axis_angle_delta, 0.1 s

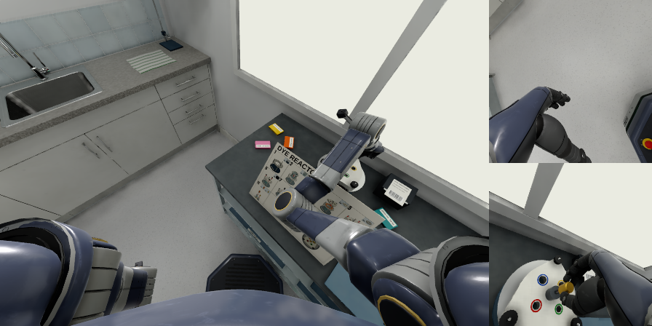R 518 -414 1045, 0 -1 -100, 43 -90 1, 16, tips 15 30 124, 23 61 125, 6 62 125, -10 43 56, -22 42 51. L 29 468 594, -38 -44 -81, -38 -72 57, 96, tips 15 12 123, 21 -106 124, 4 -106 125, -13 -107 122, -28 -104 102. Base. Camera 104 4 1570, 57 2 -82, 4 -100 0

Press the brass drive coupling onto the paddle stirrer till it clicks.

right position: 0.0 0.0 0.0; gripper: 3.0; thumb: 0.0 -0.8 0.0; index: 0.0 1.0 0.0; middle: 0.0 0.8 0.0; ring: 0.0 -0.3 0.3; little: 0.1 -0.2 0.2
left position: 0.0 0.0 0.0
base: 0.0 0.0 0.0
